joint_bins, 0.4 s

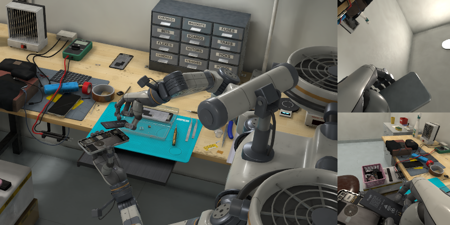R joints 91 61 -65 127 64 -91 108, 461 -165 938, 30 42 -86, 80 -59 -2, 20, tips 19 21 108, 17 69 108, 6 45 63, -10 43 55, -22 42 51. L joints 50 -1 -89 57 -105 -77 -27, 495 -89 913, 5 3 100, -82 57 3, 65, tips 15 -7 124, 21 -87 125, 4 -87 125, -12 -87 121, -27 -83 109. Torso joints 392. Camera -4 1098 1894, 21 -80 -56, -96 -29 6

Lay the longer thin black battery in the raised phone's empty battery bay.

135 89 118 114 122 107 126 14 127 128 127 128 128 128 128 128 128 128 128 128 128 128 128 128 128 128 128 128 128 128 133 129 128 128 128 128 128 128 128 128 128 128 128 128 128 128 128
